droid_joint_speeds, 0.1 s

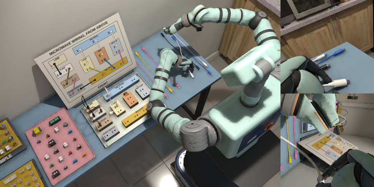R joints 82 53 -56 96 92 -50 -39, 614 -49 222, 76 10 -64, -14 99 0, 3, tips 13 27 105, 13 48 105, 6 37 54. L joints 59 14 -40 77 113 -101 8, 424 -73 17, -42 -2 -91, -4 100 0, 11, tips 13 -23 104, 12 -57 106, 5 -36 63. Torso joints 234. Base. Camera -122 555 1289, 42 -23 -88, -57 -82 -6

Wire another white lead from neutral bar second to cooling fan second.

[0.00, -0.01, 0.00, -0.01, -0.01, 0.00, 0.00, 1.00, 0.000, 0.000, 0.000, 0.000, 0.000, 0.000, 0.000, 0.000, 0.000, 0.00, 0.00, 0.00, 0.01, 0.00, 0.00, 0.00, 0.86, 0.000, 0.000, 0.000, 0.000, 0.000, 0.000, 0.000, 0.000, 0.000, 0.000, 0.000, 0.000, 0.00]
